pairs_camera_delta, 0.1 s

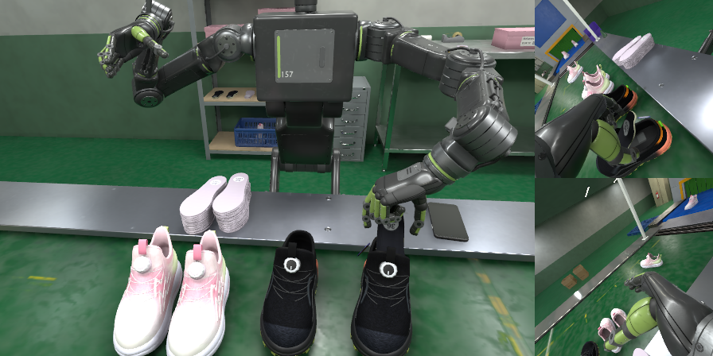R -280 -256 764, 47 71 -52, -87 29 -40, 96, tips 15 -12 123, 21 106 124, 4 106 125, -13 107 122, -28 104 102. L 227 87 660, 2 88 48, 96 11 -25, 45, tips 15 -5 124, 15 -87 125, 6 -44 74, -10 -40 66, -21 -39 59. Camera 513, -3 -89 -46

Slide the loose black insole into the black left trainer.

R: position x=+0 y=+0 z=+0 rotation rx=+0.0 ry=+0.0 rz=+0.1 | L: position x=+0 y=+0 z=+0 rotation rx=+0.0 ry=+0.1 rz=+0.0 grip=-7 thumb thumb_x=+0 thumb_y=-7 thumb_z=+0 index index_x=+0 index_y=+8 index_z=+0 middle middle_x=+0 middle_y=+0 middle_z=+0 ring ring_x=+0 ring_y=+0 ring_z=+0 little little_x=+0 little_y=+0 little_z=-1
